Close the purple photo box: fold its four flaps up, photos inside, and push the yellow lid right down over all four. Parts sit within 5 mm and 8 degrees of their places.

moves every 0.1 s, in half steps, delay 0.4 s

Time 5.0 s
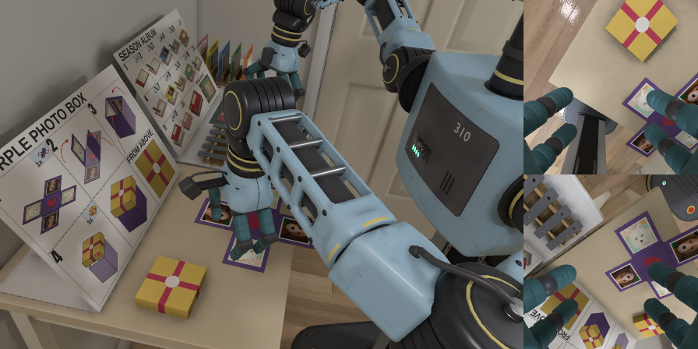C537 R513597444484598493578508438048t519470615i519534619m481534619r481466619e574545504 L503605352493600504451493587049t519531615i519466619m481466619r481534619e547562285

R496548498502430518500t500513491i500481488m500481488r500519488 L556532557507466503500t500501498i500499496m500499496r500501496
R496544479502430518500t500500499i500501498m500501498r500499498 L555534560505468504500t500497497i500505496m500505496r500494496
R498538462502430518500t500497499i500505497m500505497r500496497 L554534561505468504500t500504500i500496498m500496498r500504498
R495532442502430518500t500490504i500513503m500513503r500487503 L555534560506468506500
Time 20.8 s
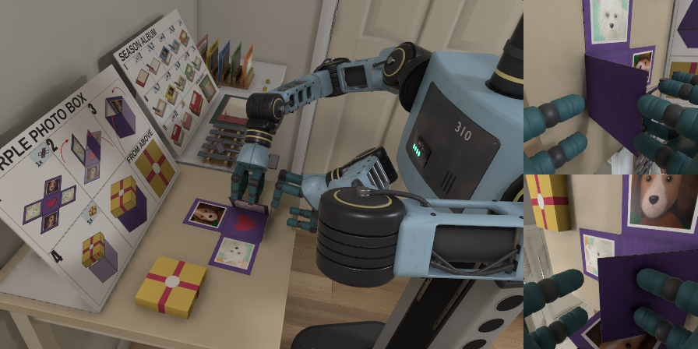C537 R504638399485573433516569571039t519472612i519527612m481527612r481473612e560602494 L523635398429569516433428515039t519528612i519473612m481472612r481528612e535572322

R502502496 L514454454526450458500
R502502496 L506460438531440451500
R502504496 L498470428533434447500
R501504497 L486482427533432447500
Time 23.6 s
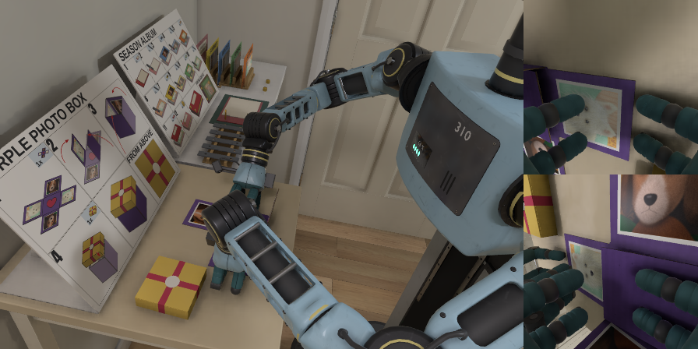C537 R503646396485573433516569571038t519472612i519526611m481526611r481473612e560606491 L503650373508593536480537409037t519526611i519473612m481472612r481527611e549597295

Ri500505502 L504476514517500497500t500501501
Rm500505503 L504462514521500496500
L505450516525500494500i500501500m500501500r500499500
L506444517529500494500t500497498i500505498m500505498r500495498
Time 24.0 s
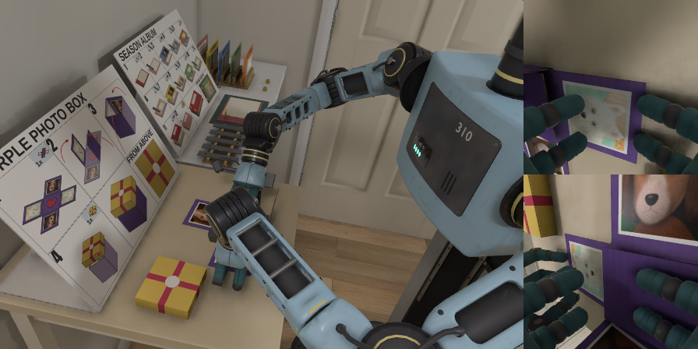C537 R503646396485573433516568571039t519472612i519527612m481527611r481473612e560605491 L503650374508592537480538410039t519528612i519473612m481472612r481528612e548597296

L507444524531502493500t500496498r500494498
Ri500505503 L508446528529502494500
Rm500506503 L508456528526502493500
L506468522518500496500t500496498i500504497m500504497r500494497
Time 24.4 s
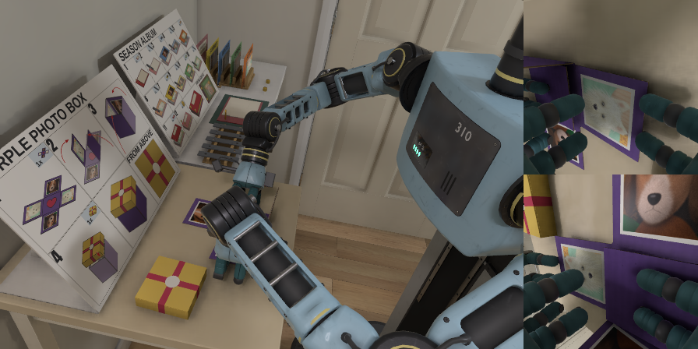C537 R503646396485573434516568571039t519472612i519527611m481527611r481473612e560605491 L504642376511587549482550415039t519529613i519474611m481473612r481529613e550598293

L500494496500500500500t500498498i500503498m500503498r500496498
R502506496 L494520466480500505500i500501498m500501498r500498498
R502500496 L490548452463500509500t500503501i500495502m500495502r500503501
R503492498 L493566458457500510500t500504503i500493504m500493504r500506503
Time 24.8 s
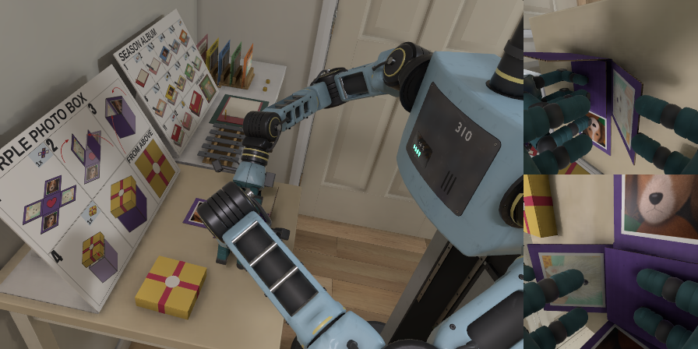C537 R503646396485573433516568571039t519472612i519527612m481527612r481473612e560605491 L505634380514578561483562424030t519524610i519478609m481478610r481524610e551598292

R504480502i500505502 L496572479457500510500r500505503
R506470510 L504566502459500509500
R508460521i500500499m500501500 L509546530465500508500t500501500
R510456531i500498498m500498498 L514526545472500508500
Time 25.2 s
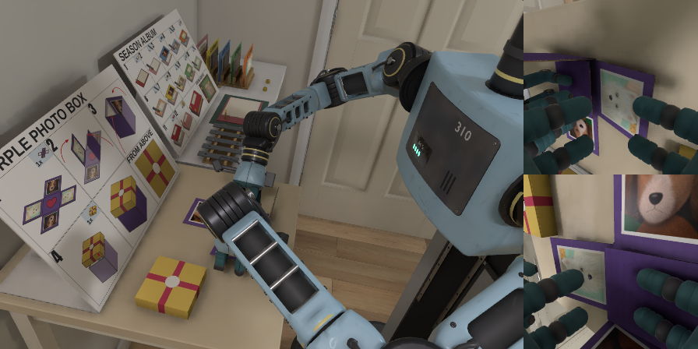C537 R503645396485573433516568571040t519472612i519528613m481528613r481473612e560605491 L503641374511587547481548415033t519525610i519476609m481476610r481524610e550596292

R510456539m500497498 L512510539483500506500
R511460545m500498498
R514466550i500499499
R516474553498498501500
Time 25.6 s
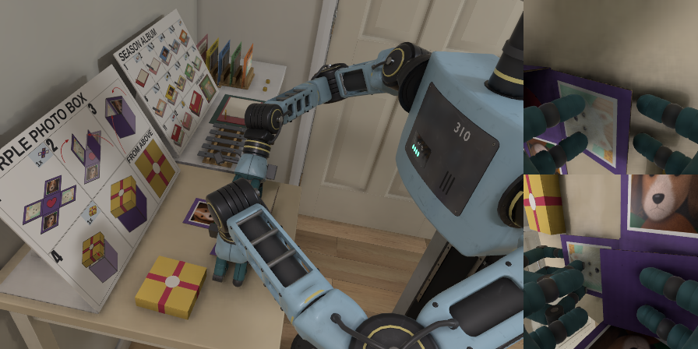C537 R504639399485573433516569571041t519472612i519529613m481530614r481473612e561601495 L504650377507596527479528406038t519527612i519473612m481473612r481527612e546596300

R527484559496498500500
R534492556493498500500
R527496540
R516498518496500500500
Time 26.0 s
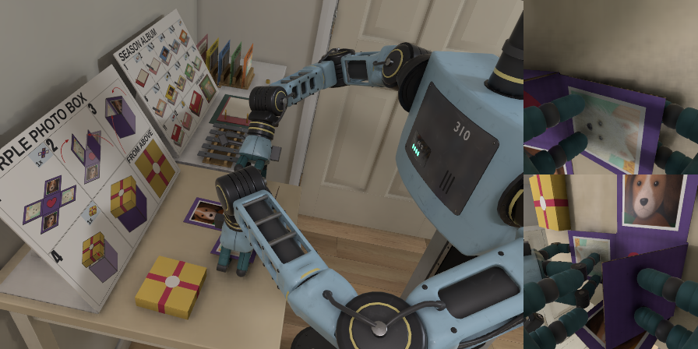C537 R505633408484572433516569570039t519472612i519528612m481528612r481473612e565590501 L505651380505597524479524405038t519527612i519473612m481473612r481527612e544595303

hold
hold
hold
hold
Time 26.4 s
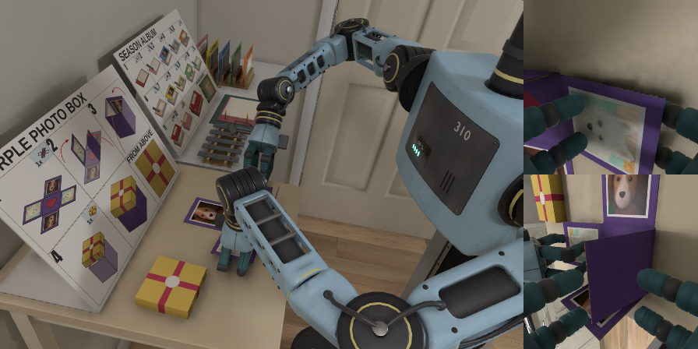C537 R510632415485570430515572568039t519472612i519527612m481528612r481473612e570574506 L505651380505597524479524405038t519527612i519473612m481473612r481527612e544595303

hold
R501480509508512490500
R494464518515524479500
R483458527524536467500
R470466532526544458500
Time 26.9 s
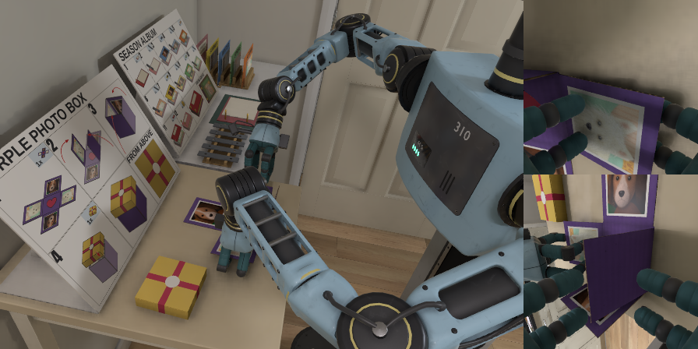C537 R510632415485569430515572568039t519472612i519527612m481528612r481473612e570573507 L505651380505597524479524405038t519527612i519473612m481473612r481527612e544595303

R456476536528548454500
R449484536530550453500
R448492527533550454500
R448498515533550454500
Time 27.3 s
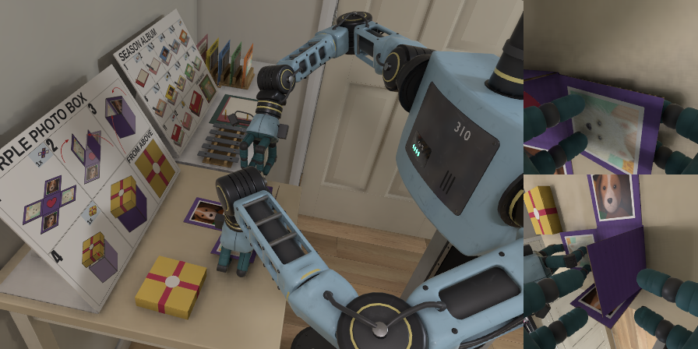C537 R507627420486579441539560570039t519472612i519527612m481528612r481473612e569575506 L505651379505597524479524405038t519527612i519473612m481473612r481527612e544595303

R450506503533550454500
R453510492533550454500
R454516479533550454500
R455518469533550454500e405502410
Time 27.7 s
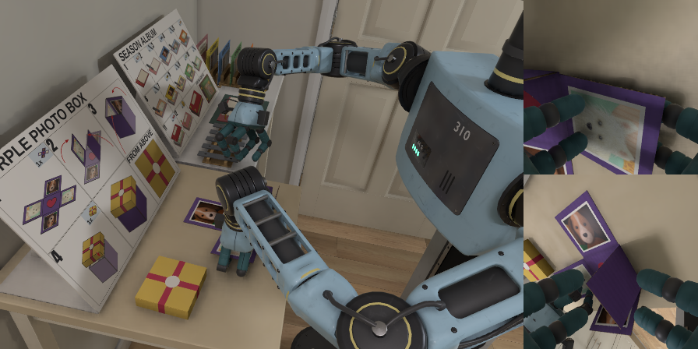C537 R498625426495591458572533561039t519472612i519527612m481528612r481473612e558591498 L504651380505597524479524405038t519527612i519473612m481473612r481527612e544595303

R456524459533548454500e406476412
R460526454533548454500e412458411 Le496494500
R464532452533550454500e419452406
R469538449534550456500e430456397
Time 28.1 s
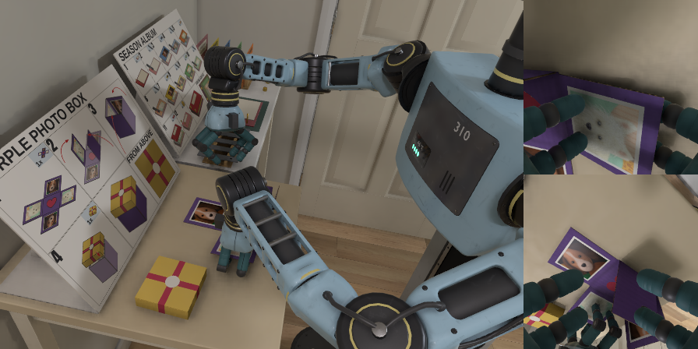C537 R490628424512596474592499539039t519472612i519527612m481528612r481473612e541596484 L505651380505597524479524405038t519527612i519473612m481473612r481527612e544595303

R480554444532550457500e443476387 L502498499
R494570440530546461500
R504576453521534473500
R510570470512520485500
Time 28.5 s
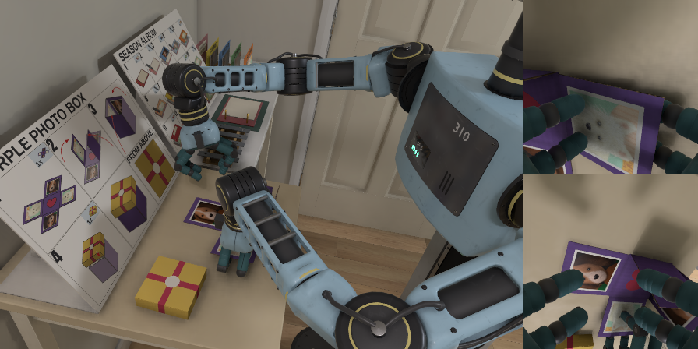C537 R484634416534593486594467509039t519472612i519527612m481528612r481473612e527589468 L505651380505597524479524405038t519527612i519473612m481473612r481527612e544595302

R509552488
R507534496 L503494501502500499500
R503516498501500502500 L500472507512500497500
L495446515525498494500
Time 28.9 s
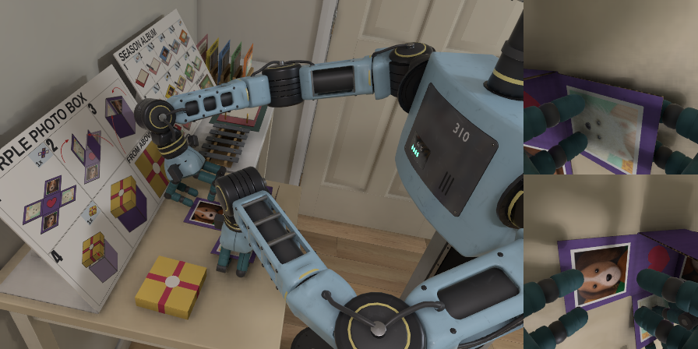C537 R483646408549586490585450483039t519472612i519527612m481528612r481473612e523590452 L504651379505597524479524405038t519527612i519473612m481473612r481527612e544594302

L496428528535498492500
L498424543540500492500
Rr500497502 L506436560541500491500
Rt500497502 L511454571541500491500
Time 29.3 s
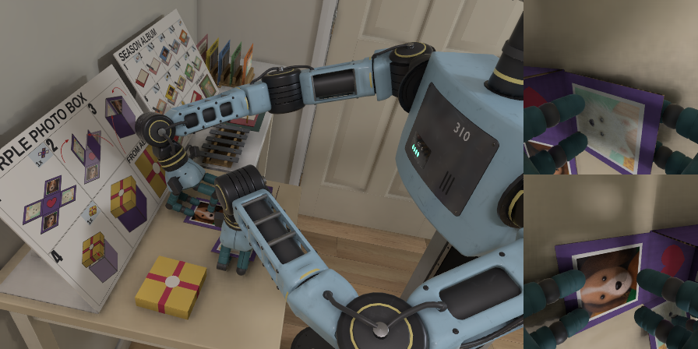C537 R483649408549587490585450482037t519474611i519527612m481528612r481474611e523591451 L504647381506595530480530407038t519527612i519473612m481473612r481527612e544594301

L514476573541500491500
Rr500496503 L514492569540500492500
Rt500496502 L515508563532500495500
L515518559521500496500
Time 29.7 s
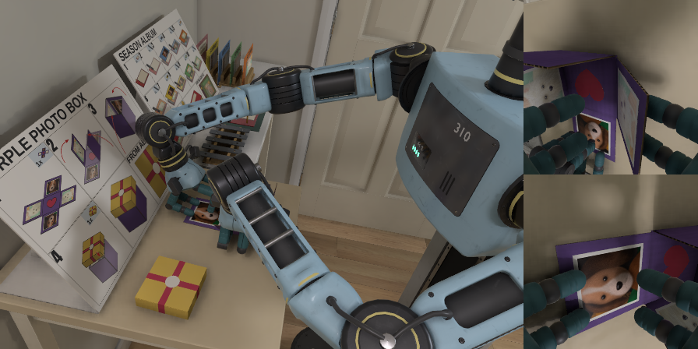C537 R483649408548587490585451481037t519474611i519527612m481528612r481474611e523591451 L505635390511585551482552416038t519527612i519473612m481473612r481528612e545596302

Rt500496502r500495503 L514528550
L512534542
R504506500t500496503 L509534534
R504504500t500495503r500495503 L508530528
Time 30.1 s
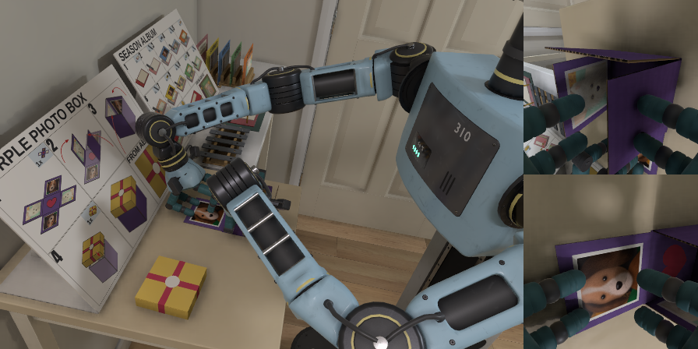C537 R483649408548587490585451481037t519474611i519527612m481528612r481474611e523591451 L507635402514573566484568428038t519527612i519473612m481473612r481527612e546601306

R498496501501500506500r500494503 L505526523
R492488502504500514500 L504524518
R482490504505500527500 L504520514
R477496505506498534500t500499501i500499500m500499500r500499501 L504516510
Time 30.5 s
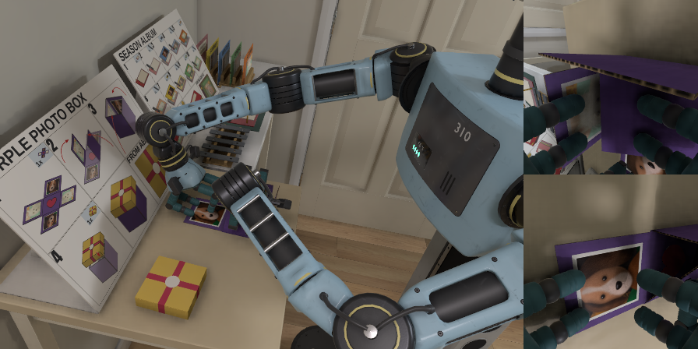C537 R483649408548587490585451481038t519473612i519527612m481528612r481474612e523591451 L509641409515572568485569429038t519527612i519473612m481473612r481527612e547604311

R482502504506498534500t500504498i500495498m500495498r500506497 L505512504
R488506503506500529500t500503498i500501500m500500499r500502498 L506510501
R494506501t500503498i500496498m500496498r500505498
R497504499501500509500t500500499i500503501m500502501r500500499
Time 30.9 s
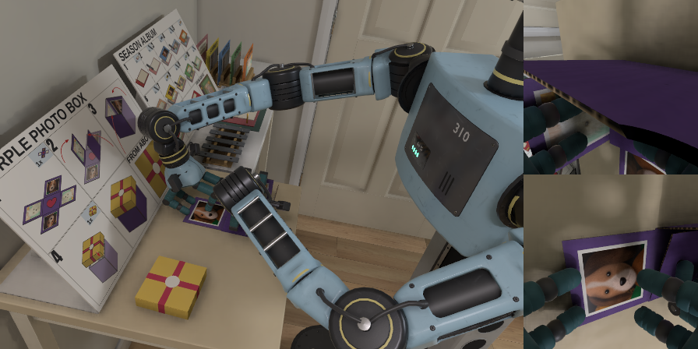C537 R480648408536593493591463480041t519470614i519527612m481528612r481470614e523590456 L509645412515572568485569429038t519527612i519473612m481473612r481527612e547605313

Ri500502501m500502501 L502504499502500499500r500502501
Lt500502501
Rr500499500 Lt500502502r500503501
Lt500503502
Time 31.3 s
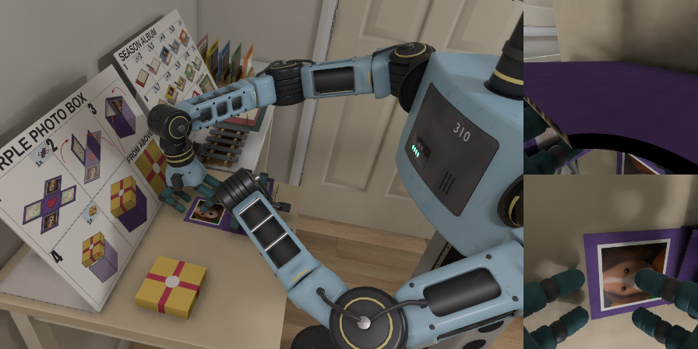C537 R478649409524597495595475480036t519473612i519525610m481525611r481474612e524590459 L509646412514572567485569429037t519526611i519473612m481473612r481526611e547605314

hold
Lr500504502
R504506502
R506512506 L503502501t500504502
R510514505500498500500 Lr500505502
R515508502 Lt500504502
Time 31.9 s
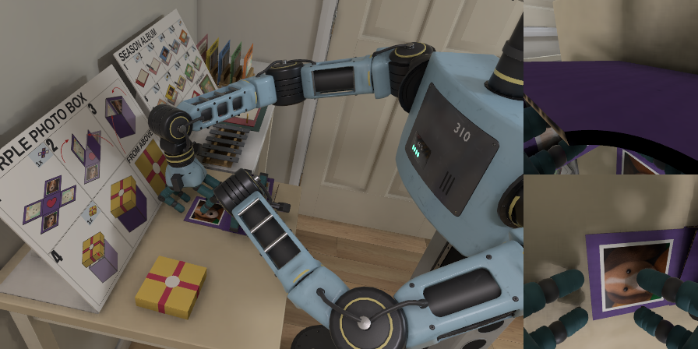C537 R478649409524597495595476480039t519473612i519527612m481527612r481473612e525590459 L509646412515572568485569430037t519526611i519473612m481473612r481526611e547606314

R522504498 L503504498
R524502497
R520498497501500497500
R515490498499500494500
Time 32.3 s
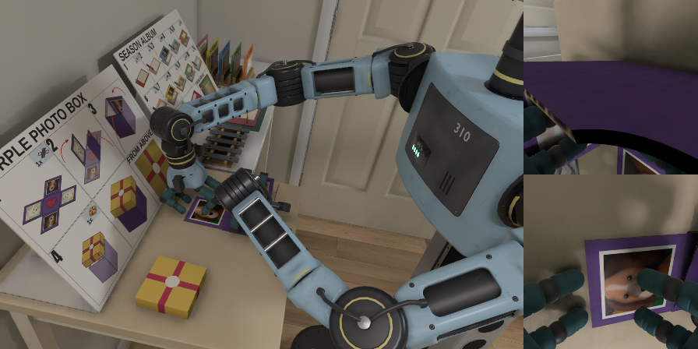C537 R479651410524597495595476481038t519473611i519527612m481527612r481473611e525591461 L509645412515572568485569430038t519527612i519473612m481473612r481527612e547605314

R512478497498500489500 Lt500504502
R512464497498500485500
R514452496497500480500 Lr500505502
R519446493495500477500
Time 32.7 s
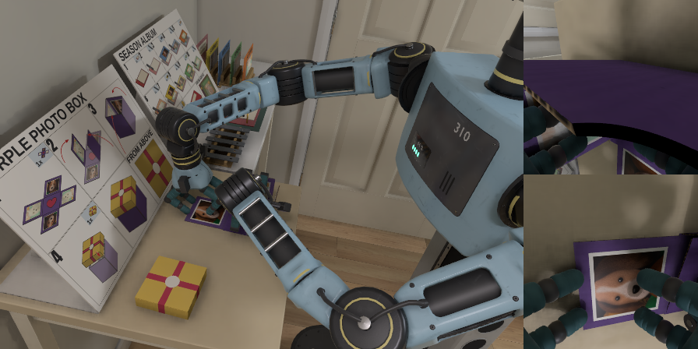C537 R481651409524597495595475481039t519472612i519527612m481527612r481472612e526591462 L509645412515572568485569429038t519527612i519473612m481473612r481527612e547606313

R524444493495500477500
R528446492495500477500t500501499r500501499
R528454492496500479500r500501499e493482493
R522468494e493482497
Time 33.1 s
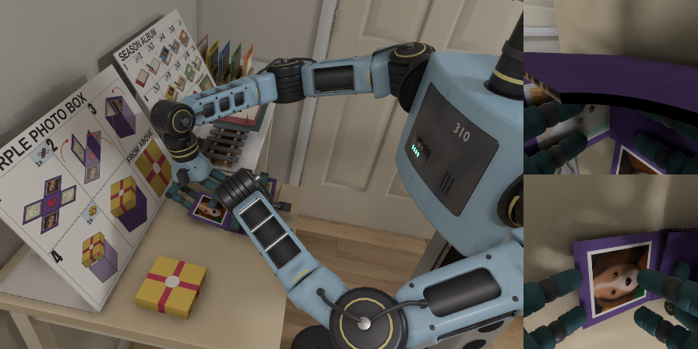C537 R483644409533594493592466481039t519472612i519527612m481527612r481472612e525589461 L509645412515572568485569429038t519527612i519473612m481473612r481527612e547606313

R496494500501500502500
R466520506503500520500 L500504500
R451548509505500532500 L500498500t500504501
R458566507506500534500 L502490499500498500500
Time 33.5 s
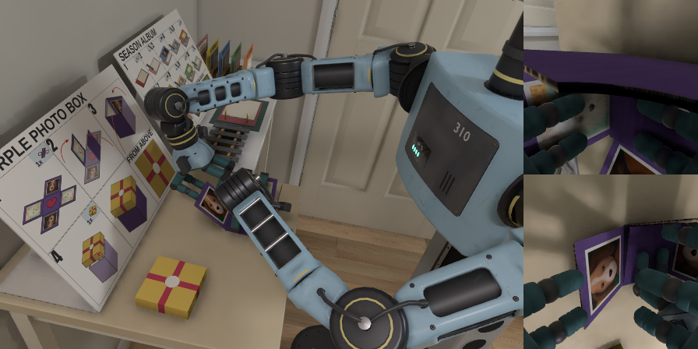C537 R487635408544590491588456482038t519473611i519527612m481527612r481473612e523586460 L509645412515572568485569429038t519527612i519473612m481473612r481527612e547606313

R479570504507500526500 L505480492t500504501
R503560501503500517500 L507470481t500502500
R532540495 L508462471t500499499r500500499
R550520490500500504500 L507458465r500498499
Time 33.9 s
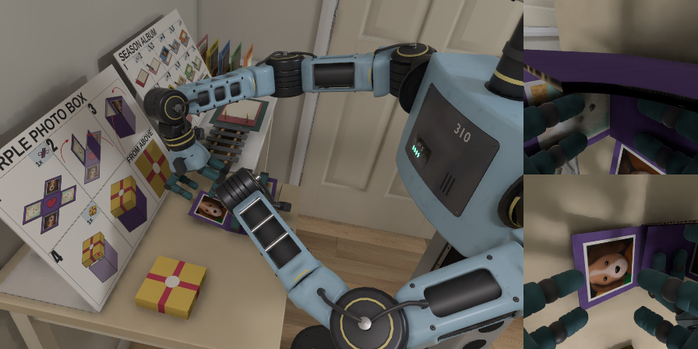C537 R480642409531595494593468481038t519473611i519527612m481527612r481473611e524587460 L509645412514572568485569429039t519528613i519473612m481473612r481529613e547605313

R543508490 L505458462t500499499
R525502494 L502460457r500499499
L497466450
L493472443
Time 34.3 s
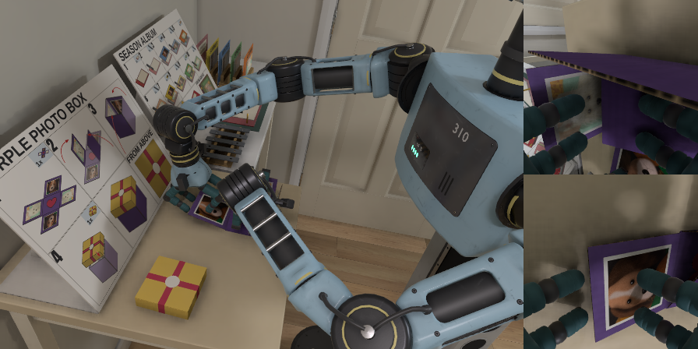C537 R483650409524597495595475480038t519473611i519527612m481527612r481473611e526590464 L510639408514572568486569429039t519528612i519473612m481473612r481529613e547604309

L500484434504500500500
L506492433508500498500
L509498450
hold
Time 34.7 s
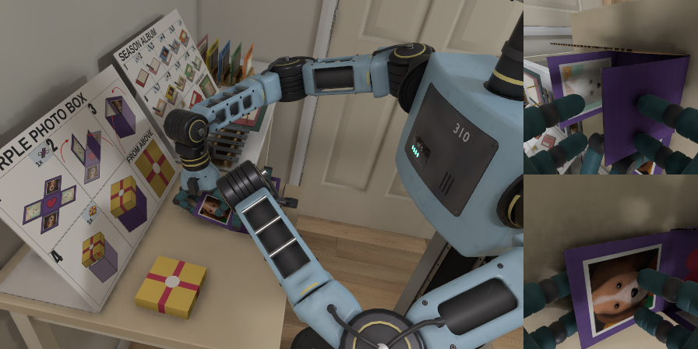C537 R486651408524597495595475480038t519473611i519527612m481527612r481473611e527590465 L509633400514572568486569429039t519528612i519473612m481473612r481528612e548602302

hold
hold
hold
hold
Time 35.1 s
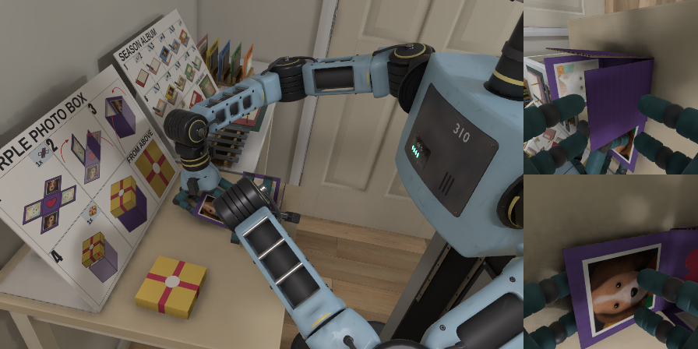C537 R486651408524597495595475480038t519473611i519527612m481527612r481473611e527590465 L510632391514570570486572432039t519528612i519473612m481473612r481528612e552602295

L503498498
L504500500
L510504508501496502500
L516508514501494502500
L515510512
L509512506
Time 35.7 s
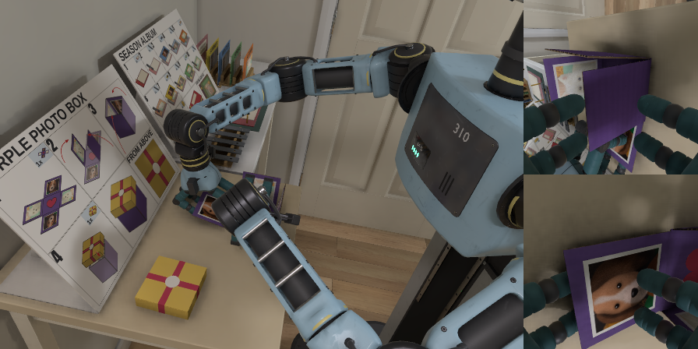C537 R486651408524597495595475480038t519473611i519527612m481527612r481473611e527590465 L510632391514570570486572432039t519528612i519473612m481473612r481528612e552602295

L504512502
L502512499
L501508490
R504498500 L500506477
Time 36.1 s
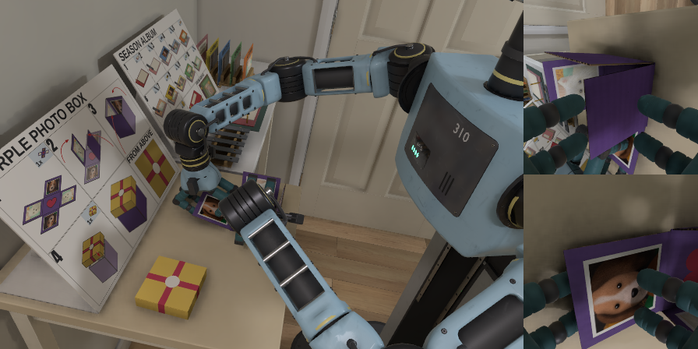C537 R486651408524597495595475480038t519473611i519527612m481527612r481473611e527590465 L512634393512570571488572431039t519528612i519473612m481473612r481528612e553604294

R513498499500496500500 L498504471
R523494500499494498500 L497504469m500501499
R523472503497494488500 L498506478i500501499
R520446506496496474500
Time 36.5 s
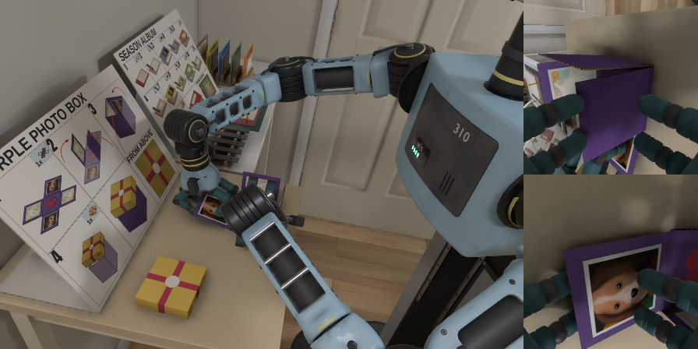C537 R486651408524597495595475480038t519473611i519527612m481527612r481473611e527590465 L512635393512569571488572432040t519528612i519472612m481472612r481528612e553604294

R526426505494498464500 L502506496i500501499m500501499
R539424502493498462500e490478492
R533444501495500473500e493482497
R520470502498500485500e496488498
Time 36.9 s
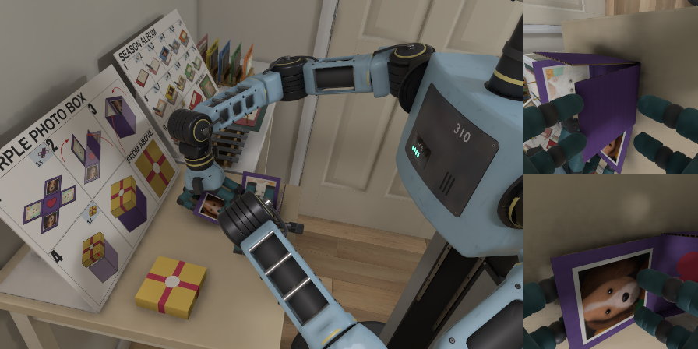C537 R489648409528596495594472483038t519473611i519527612m481527612r481473611e527589466 L511635388512569571488572432039t519528612i519472612m481472612r481528612e554604291

hold
Rr500499500
hold
hold
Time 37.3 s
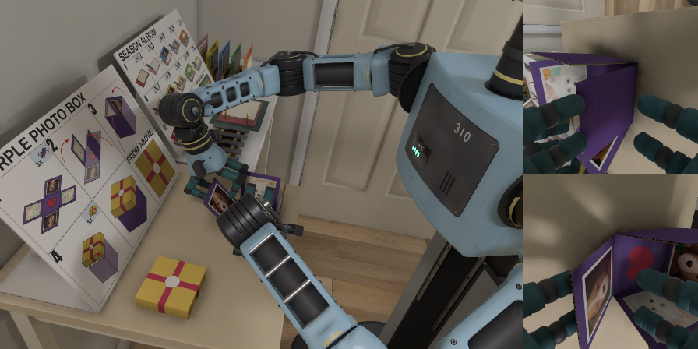C537 R495637409545589492588455485038t519473611i519527612m481527612r481473611e526586466 L511635388512569571488572432039t519528612i519473611m481473611r481528612e555604291

R530488496497500488500e498490504
R556480492495502473500e500492507 L503504501
R573484488494502464500r500499501e502496508
R573494488493502462500e503502505
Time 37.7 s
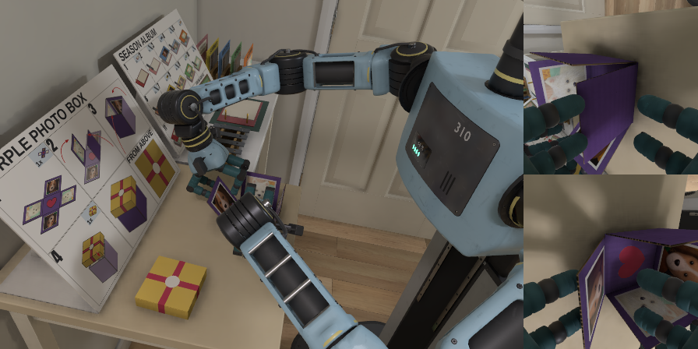C537 R495636409546588492587453485038t519473611i519527612m481527612r481473612e526586466 L511635388512569571488572432039t519528612i519473611m481473611r481528612e555603291

R568506489495500468500e506508506 Li500500501
R562516490495500477500e507512507
R553526491r500501499
R542534493499500494500 Li500500501
